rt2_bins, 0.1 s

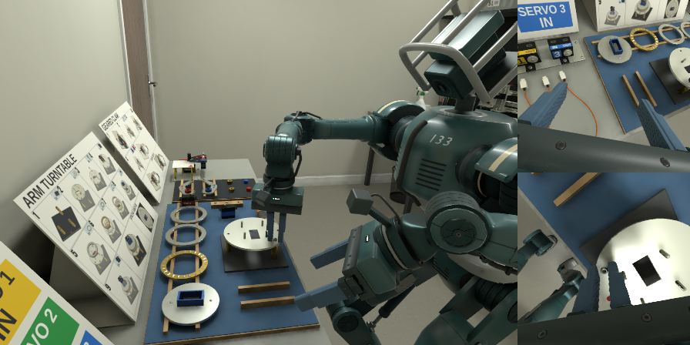R 481 41 79, 0 0 -100, 93 -36 0, 13. L 490 309 170, 66 -39 -64, -51 -86 -1, 91. Base. Camera 650 693 495, -17 -92 -36, -98 17 3

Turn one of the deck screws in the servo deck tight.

0 128 128 128 128 128 171 225 128 128 128 128 128 128 44 128 128 128
